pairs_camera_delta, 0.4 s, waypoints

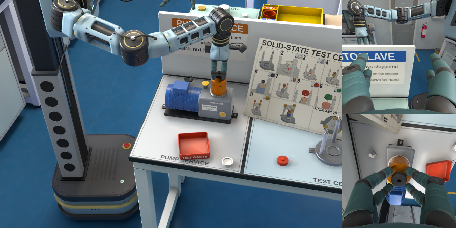R 175 -148 1725, 4 74 67, -14 67 -73, 22, tips 19 -19 131, 19 19 131, -19 19 131, -19 -19 131. L 28 -457 1938, -24 73 -64, -97 -13 22, 112, tips 19 66 131, 19 -66 131, -19 -66 131, -19 66 131. Base. Camera 2050, -5 -74 -67

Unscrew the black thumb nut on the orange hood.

R: position x=+1 y=+1 z=+0 rotation rx=+2.1 ry=+42.7 rz=+38.2 thumb thumb_x=+0 thumb_y=+0 thumb_z=+0 index index_x=+0 index_y=+0 index_z=+0 middle middle_x=+0 middle_y=+0 middle_z=+0 ring ring_x=+0 ring_y=+0 ring_z=+0 | L: position x=+0 y=+0 z=-1 | base forward=+0 left=+0 turn_left=+0.0
